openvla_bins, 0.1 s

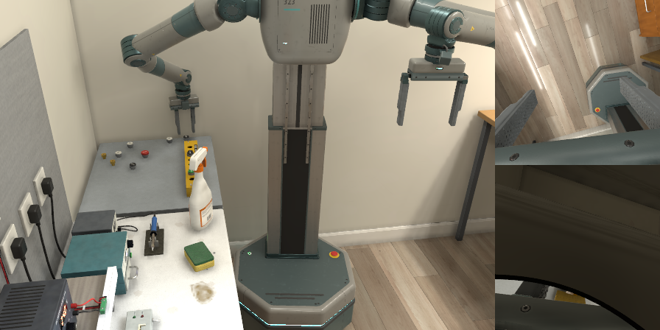R -285 -161 2183, 1 87 50, 96 -15 25, 56. L 484 -121 1272, 1 88 48, -100 -1 4, 128. Base. Camera 948, -1 -88 -48

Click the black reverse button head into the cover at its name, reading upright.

126 130 128 126 128 128 106 128 128 128 128 128 128 255 128 128 128
